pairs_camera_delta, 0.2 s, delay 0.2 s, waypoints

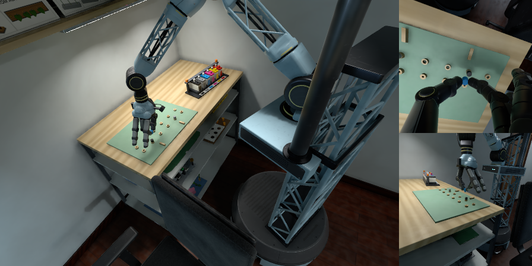R -245 -18 1041, 7 75 66, -31 64 -70, 10, tips 0 -19 176, 30 107 171, 0 15 178, -30 108 171. Base. Camera 1606, -9 -71 -70

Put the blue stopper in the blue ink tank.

position x=+54 y=-73 z=+56 rotation rx=+0.0 ry=+0.3 rz=-0.2 grip=-10 thumb thumb_x=+0 thumb_y=+9 thumb_z=-3 index index_x=+0 index_y=-8 index_z=+4 middle middle_x=+0 middle_y=-14 middle_z=-5 ring ring_x=+0 ring_y=+0 ring_z=-1 | base forward=+0 left=+0 turn_left=+0.0
